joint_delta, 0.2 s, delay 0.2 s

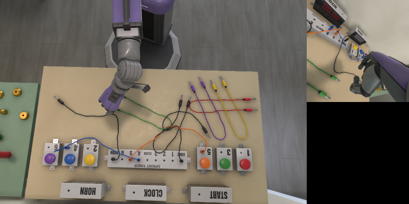R joints -25 88 13 -31 -69 31, 583 156 196, -12 -30 -95, 99 -10 -9, 8, tips 17 28 104, 18 67 105, 6 36 87, -9 31 78, -19 33 70. Torso joints 699. Base. Camera 718 388 1120, -21 -9 -97, -38 92 0

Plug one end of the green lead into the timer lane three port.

R449334521242548566499t500500500i500500500m500500501r500500500l501500500
